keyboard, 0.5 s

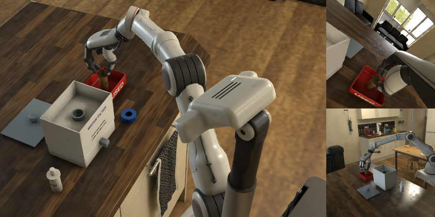R -231 1169 1359, -5 100 2, -90 -6 42, 26, tips 21 44 176, 34 91 178, 9 91 178, -14 58 86, -31 56 78. Base. Camera 1279, 0 71 70, 100 0 0

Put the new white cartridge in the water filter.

> a1 r49 s6 z4 thumb 0 -2 0 index 0 2 0 middle 0 2 0 ring 0 -1 4 little 1 -1 4
